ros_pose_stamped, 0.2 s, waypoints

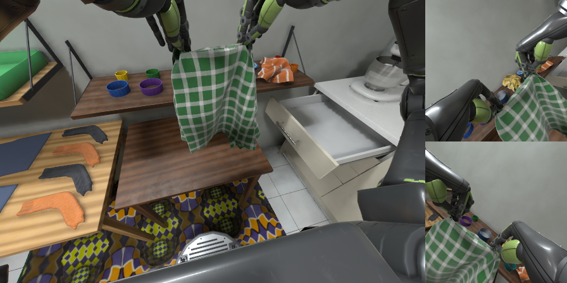R 439 -158 1335, 36 22 -91, 87 28 41, 0, tips 10 53 121, 22 55 127, 4 66 125, -12 53 120, -27 55 109. L 426 -24 1335, 36 -22 -91, -87 26 -41, 0, tips 10 -55 118, 22 -48 125, 5 -69 124, -13 -55 122, -28 -56 109. Base. Head -12 50. Camera 98 -14 1434, 63 -13 -77, -21 -98 0
right_pose: {position: {x: 0.4389, y: -0.1579, z: 1.3354}, orientation: {x: 0.565, y: 0.796, z: 0.199, w: 0.082}}
right_gripper: {position: 0.0000}
right_thumb: {thumb_x: 0.0102, thumb_y: 0.0526, thumb_z: 0.1207}
right_index: {index_x: 0.0224, index_y: 0.0547, index_z: 0.1269}
right_middle: {middle_x: 0.0041, middle_y: 0.0658, middle_z: 0.1247}
right_ring: {ring_x: -0.0124, ring_y: 0.0530, ring_z: 0.1198}
right_little: {little_x: -0.0274, little_y: 0.0550, little_z: 0.1093}
left_pose: {position: {x: 0.4262, y: -0.0241, z: 1.3347}, orientation: {x: -0.574, y: 0.790, z: -0.199, w: 0.083}}
left_gripper: {position: 0.0000}
left_thumb: {thumb_x: 0.0096, thumb_y: -0.0548, thumb_z: 0.1181}
left_index: {index_x: 0.0215, index_y: -0.0483, index_z: 0.1250}
left_middle: {middle_x: 0.0047, middle_y: -0.0688, middle_z: 0.1235}
left_ring: {ring_x: -0.0128, ring_y: -0.0549, ring_z: 0.1215}
left_little: {little_x: -0.0279, little_y: -0.0562, little_z: 0.1092}
base: {forward: 0.0000, left: 0.0000, turn_left: 0.000}
head: {pan: -0.208, tilt: 0.873}

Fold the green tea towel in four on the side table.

right_pose: {position: {x: 0.4394, y: -0.1607, z: 1.3353}, orientation: {x: 0.565, y: 0.796, z: 0.200, w: 0.082}}
right_thumb: {thumb_x: 0.0185, thumb_y: 0.0747, thumb_z: 0.1086}
right_index: {index_x: 0.0190, index_y: 0.0320, index_z: 0.1169}
right_middle: {middle_x: 0.0047, middle_y: 0.0610, middle_z: 0.1229}
right_ring: {ring_x: -0.0124, ring_y: 0.0528, ring_z: 0.1196}
right_little: {little_x: -0.0273, little_y: 0.0549, little_z: 0.1093}
left_pose: {position: {x: 0.4265, y: -0.0258, z: 1.3346}, orientation: {x: -0.574, y: 0.790, z: -0.198, w: 0.084}}
left_thumb: {thumb_x: 0.0188, thumb_y: -0.0694, thumb_z: 0.1094}
left_index: {index_x: 0.0184, index_y: -0.0299, index_z: 0.1158}
left_middle: {middle_x: 0.0046, middle_y: -0.0655, middle_z: 0.1224}
left_ring: {ring_x: -0.0128, ring_y: -0.0547, ring_z: 0.1215}
base: {forward: 0.0001, left: -0.0005, turn_left: 0.000}
